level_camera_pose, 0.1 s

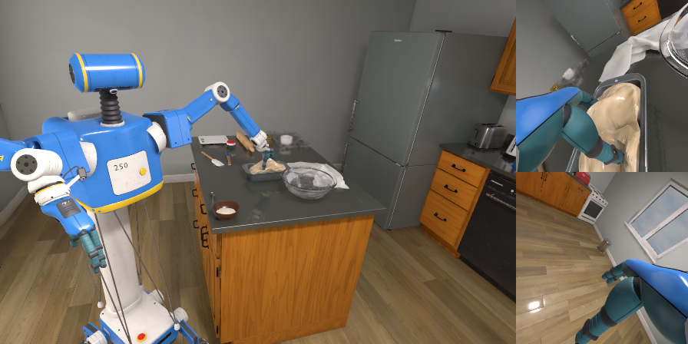R -368 483 551, 0 100 1, 81 0 -59, 96, tips 15 -12 123, 21 106 124, 4 106 125. L 98 702 1615, 2 100 0, -47 1 -88, 84, tips 13 0 125, 20 -99 125, 5 -99 124. Base. Camera 780, 2 42 91, 100 -6 0
R408621388500600501581500441096t500500500i500500500m500500500 L525675654502600500453501412084t500500500i500500500m500500500 B500500500

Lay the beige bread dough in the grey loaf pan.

L525680654501600500453500412054t503486501i501515502m500509501
